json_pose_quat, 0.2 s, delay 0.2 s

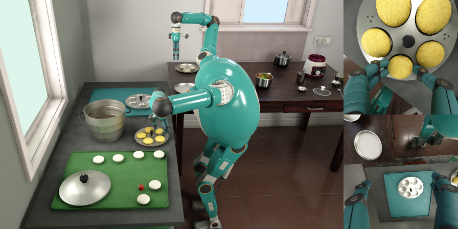R 245 -365 331, 0 0 -100, 0 100 0, 126, tips 0 -75 146, 12 74 147, -12 74 147. L 355 100 29, -1 0 -100, 69 -73 -1, 47, tips 0 33 145, 12 -31 146, -12 -32 147. Base. Camera 375 1651 1046, -5 -86 -51, -100 5 2
{"right": {"position": [0.245, -0.365, 0.331], "rotation": [0.000, 0.000, 1.000, 0.000], "gripper": 0.126, "thumb": [0.000, -0.075, 0.146], "index": [0.012, 0.074, 0.147], "middle": [-0.012, 0.074, 0.147]}, "left": {"position": [0.355, 0.100, 0.029], "rotation": [0.004, -0.929, -0.369, 0.004], "gripper": 0.047, "thumb": [0.000, 0.033, 0.145], "index": [0.012, -0.031, 0.146], "middle": [-0.012, -0.032, 0.147]}, "base": [0.000, 0.000, 0.000]}

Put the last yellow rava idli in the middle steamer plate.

{"left": {"gripper": 0.051, "thumb": [0.000, 0.036, 0.145], "index": [0.012, -0.034, 0.146], "middle": [-0.012, -0.035, 0.147]}}
